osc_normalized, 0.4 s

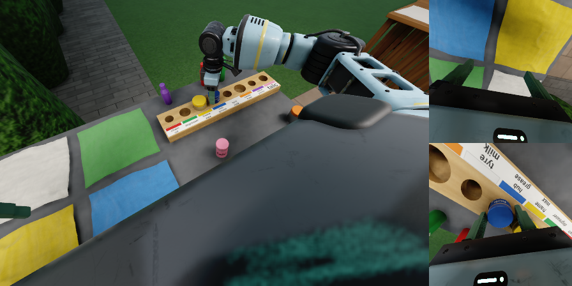R 573 -273 860, 0 0 -100, -76 65 0, 60. L 379 331 984, 0 0 -100, 1 100 0, 110. Base. Head -31 61. Camera 173 -34 1285, 42 -25 -87, -52 -85 0

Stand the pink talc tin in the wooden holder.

[-0.008, 0.005, 0.188, 0.000, 0.000, 0.000, -0.09, 0.000, 0.000, 0.000, 0.000, 0.000, 0.000, -1.00, 0.000, 0.000, 0.000, 0.000, 0.000]
